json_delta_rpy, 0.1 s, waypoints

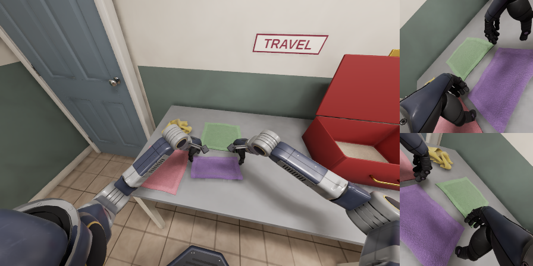R 548 -84 876, -2 -1 -100, 94 33 -2, 61, tips 15 9 124, 21 84 125, 4 85 126, -13 84 122, -28 86 110. L 512 125 875, -5 2 -100, -96 26 5, 46, tips 15 -16 124, 21 -77 125, 4 -77 125, -12 -77 122, -28 -79 109. Base. Head 12 43. Camera 115 17 1407, 72 15 -68, 20 -98 0

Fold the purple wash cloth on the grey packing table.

{"right": {"position": {"x": -3.3, "y": -3.4, "z": 12.4}, "rotation": {"roll": 0.6, "pitch": -0.6, "yaw": 2.8}, "grip": 0.65, "thumb": {"thumb_x": 0.3, "thumb_y": -0.7, "thumb_z": -0.5}, "index": {"index_x": 0.0, "index_y": 0.1, "index_z": 0.0}, "middle": {"middle_x": 0.1, "middle_y": 0.1, "middle_z": -0.7}, "ring": {"ring_x": 0.2, "ring_y": 0.0, "ring_z": -0.3}, "little": {"little_x": 0.0, "little_y": 0.2, "little_z": 0.0}}, "left": {"position": {"x": -2.2, "y": 7.6, "z": 12.3}, "rotation": {"roll": -0.3, "pitch": -1.0, "yaw": 0.5}, "grip": 0.48, "thumb": {"thumb_x": 0.2, "thumb_y": 0.8, "thumb_z": 0.2}, "index": {"index_x": -0.1, "index_y": -0.5, "index_z": -0.3}, "middle": {"middle_x": 0.1, "middle_y": -0.7, "middle_z": 0.4}, "ring": {"ring_x": 0.1, "ring_y": 0.4, "ring_z": -0.2}, "little": {"little_x": 0.1, "little_y": 0.0, "little_z": 0.2}}, "base": {"forward": -0.2, "left": 0.4, "turn_left": 0.0}}
